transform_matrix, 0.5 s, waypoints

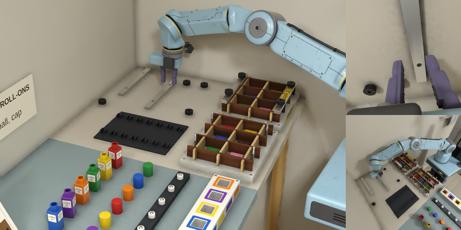R 764 -117 40, 0 0 -100, 99 13 0, 28. Camera -123 1366 855, 45 -75 -48, -86 -52 1
matrix: -0.134 0.991 0.002 0.764 0.991 0.134 -0.001 -0.117 -0.001 0.002 -1.000 0.040; gripper: 0.028

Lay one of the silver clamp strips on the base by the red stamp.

matrix: -0.135 0.991 0.005 0.774 0.991 0.135 0.000 -0.102 0.000 0.005 -1.000 0.015
